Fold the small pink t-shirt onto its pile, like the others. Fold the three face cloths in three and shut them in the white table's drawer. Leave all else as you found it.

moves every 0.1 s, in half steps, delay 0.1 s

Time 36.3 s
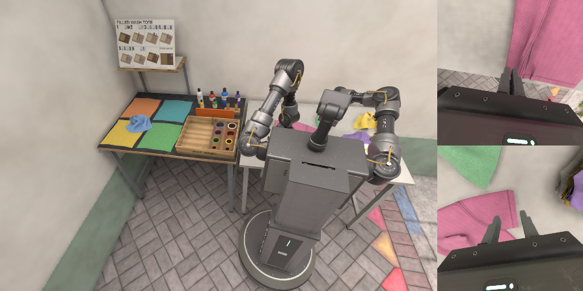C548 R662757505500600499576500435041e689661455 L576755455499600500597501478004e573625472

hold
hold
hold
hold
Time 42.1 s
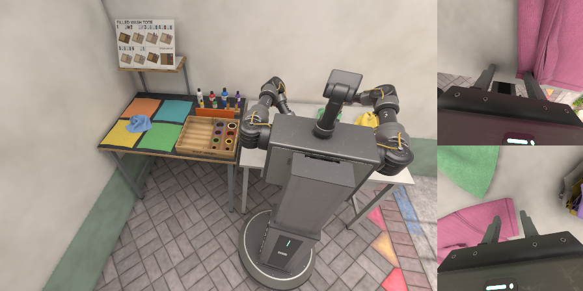C548 R664763506500600500574500433041e687660459 L583768447504600499598496481062e565665498

hold
hold
R496492493500498500497
R492482486499496503500
R487472478500494504500
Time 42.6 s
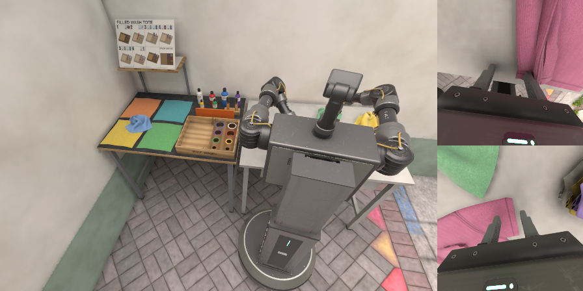C548 R664762505500600500575500434041e688658458 L583768447504600499598496481062e565665498

R482466469501492506484
R477470462501488506500
R474478457501488506496
R468490450501486506500
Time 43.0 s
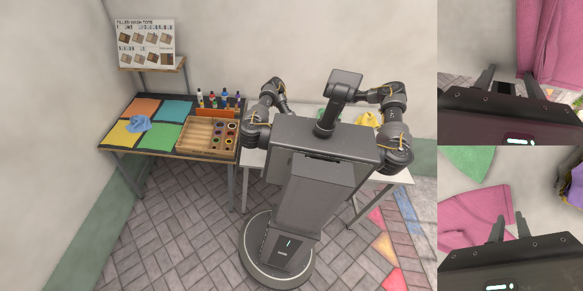C548 R660756499496600501579504439020e694653455 L583768447504600499598496481062e565665498

R462496441500486507495
R455500429501484509500
R447502415503482510495e527498484
R441504405504480511500e522502487
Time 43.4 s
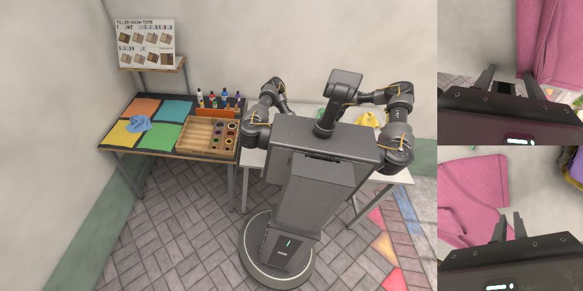C548 R651755485490600502585509448010e699653452 L583768447504600499598496481062e565665498

R437504398504480511500e515506491
R435506399503480510500
R437508398503480510496
R439506406503482510500
